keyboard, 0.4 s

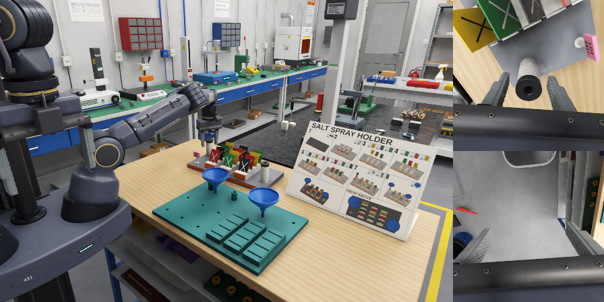R -281 219 431, 0 100 0, 65 0 76, 110. L -79 513 1317, 0 100 1, -91 0 -42, 56. Base. Camera 601, 0 39 92, 100 0 0

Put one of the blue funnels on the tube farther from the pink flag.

L> d2 r39 s21
